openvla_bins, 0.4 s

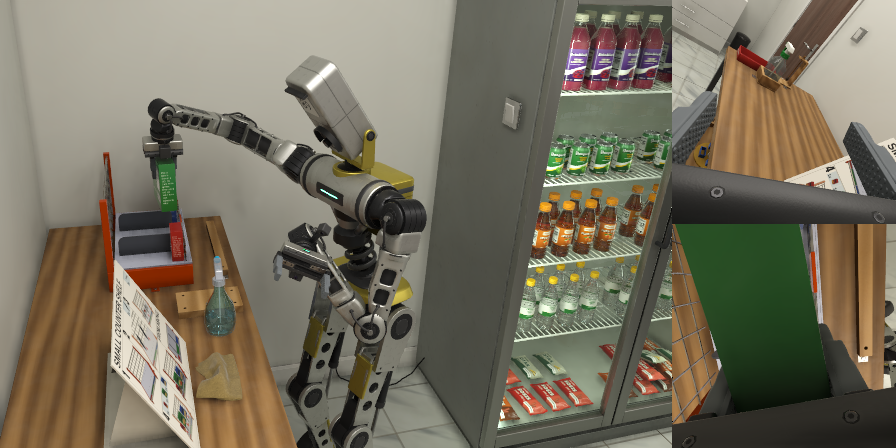R -526 -155 1970, -12 81 57, 92 -12 37, 47. L -76 133 1433, 3 47 -88, -90 -37 -23, 104. Base. Camera 1849, 4 -91 -41

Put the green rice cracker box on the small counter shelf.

127 157 159 129 146 135 98 128 128 128 128 128 128 240 128 128 128
